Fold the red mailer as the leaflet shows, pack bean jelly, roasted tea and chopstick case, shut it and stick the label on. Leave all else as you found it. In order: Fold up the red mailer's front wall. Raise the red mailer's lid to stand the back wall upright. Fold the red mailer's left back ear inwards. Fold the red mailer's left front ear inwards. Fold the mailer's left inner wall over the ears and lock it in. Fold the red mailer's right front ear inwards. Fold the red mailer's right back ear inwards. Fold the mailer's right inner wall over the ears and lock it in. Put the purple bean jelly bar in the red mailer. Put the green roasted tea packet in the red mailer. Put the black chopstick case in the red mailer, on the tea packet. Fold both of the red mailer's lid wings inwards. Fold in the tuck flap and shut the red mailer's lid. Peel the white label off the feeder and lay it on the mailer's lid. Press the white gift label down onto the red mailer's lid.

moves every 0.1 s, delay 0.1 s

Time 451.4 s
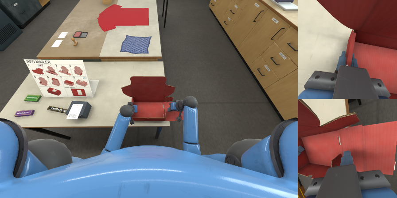C560 R540688339456588519590544506000e554651254 L467691342500586552600500500013e441651237 E500560

R524499545502499515500
R522498544503501513500
R510499545502501510500
R496500543500500509500
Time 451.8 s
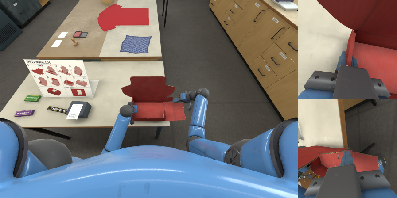C560 R549688359436574520576564509000e562647274 L467691342500586552600500500013e441651237 E500560

R480500534498499512500
R471501519497498513500
R481501492497498508500
R496501469499499503500
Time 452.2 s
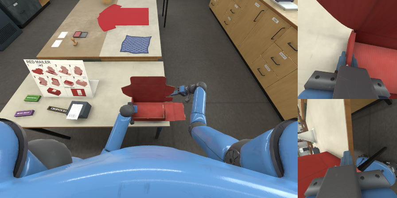C560 R541688370423562516564576508000e563643283 L467691342500586552600500500013e441651236 E500560

R501499459
R498497458 L499506501502499500500
R489497462
R480497466
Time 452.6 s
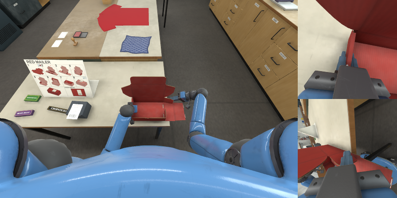C560 R540687353423562516563577509000e559649266 L467691342500586552600500500013e441651237 E500560

R471498474500500500500
R465500484501501500500
R462504496504502499500
R462508507507503498500
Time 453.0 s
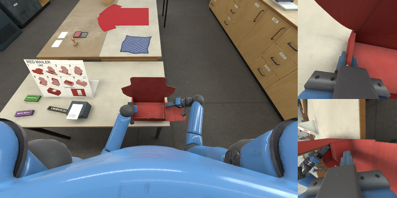C560 R527686344424562518564576509000e554651254 L467691342500586552600500500013e441651237 E500560

R468511517508503498500
R478511520506503499500
R503506503500500501500
R529500483494497502500
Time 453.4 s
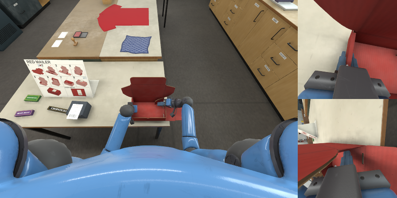C560 R516690349426562527566574513000e553651254 L467691342500586551600500501013e441651237 E500560

R542495481491496500500
R546493488491497495500
R546492494493498486500
R545491496495498479500
